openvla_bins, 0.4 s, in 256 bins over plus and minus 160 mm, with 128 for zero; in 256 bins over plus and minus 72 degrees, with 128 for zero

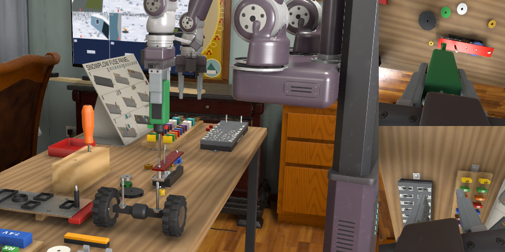R 2 -98 1689, -2 98 22, -100 -3 0, 46. L -73 -72 1326, -2 98 21, 27 -20 94, 46. Base. Camera 461, 2 -98 -22

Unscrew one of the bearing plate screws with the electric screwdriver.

128 128 128 128 128 128 124 128 128 128 128 128 128 98 128 128 128
